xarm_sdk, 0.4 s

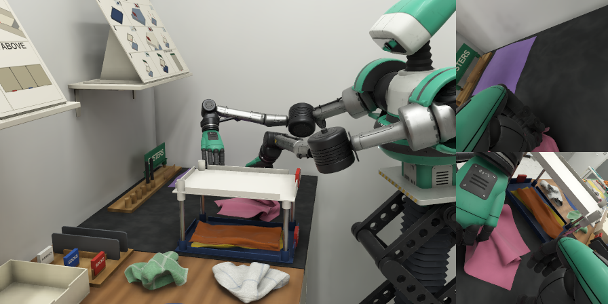R 562 -300 107, 0 0 -100, -12 99 0, 41, tips 15 19 125, 21 75 126, 4 75 125, -12 76 122, -28 78 109. L 409 -290 44, 0 -1 -100, -39 92 -1, 0, tips 14 -34 123, 24 -43 123, 4 -45 124, -13 -47 122, -28 -49 110. Base. Camera 604 1191 556, -5 -97 -25, -100 5 0
right.set_servo_cartesian([561.6, -300.0, 107.3, -179.7, 0.0, -173.1])
right.set_gripper_position(362)
right.move_thumb(14.7, 19.0, 124.5)
right.move_index(20.7, 74.6, 125.7)
right.move_middle(4.2, 75.1, 125.4)
right.move_ring(-12.0, 75.6, 121.7)
right.move_little(-27.5, 77.7, 109.2)
left.set_servo_cartesian([409.0, -289.8, 44.1, -179.4, -0.1, -157.3])
left.set_gripper_position(0)
left.move_thumb(14.1, -34.4, 123.1)
left.move_index(24.0, -43.2, 123.2)
left.move_middle(3.6, -45.0, 124.5)
left.move_ring(-12.5, -46.9, 122.0)
left.move_little(-28.0, -48.9, 109.6)
base.move(0.0, 0.0, 0.0)

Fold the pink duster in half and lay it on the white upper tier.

right.set_servo_cartesian([561.4, -299.9, 107.0, -179.7, 0.0, -173.1])
right.set_gripper_position(365)
right.move_thumb(14.7, 18.7, 124.6)
right.move_index(20.7, 75.1, 126.0)
right.move_middle(4.2, 74.9, 125.7)
right.move_ring(-12.1, 76.1, 121.6)
right.move_little(-27.5, 77.6, 109.2)
left.set_servo_cartesian([378.6, -304.2, 48.8, -180.0, -0.5, -160.5])
left.move_thumb(17.0, -52.7, 116.7)
left.move_index(19.9, -36.3, 120.2)
left.move_middle(4.7, -40.3, 121.8)
left.move_little(-27.9, -49.3, 109.6)
base.move(0.0, 0.1, 0.0)
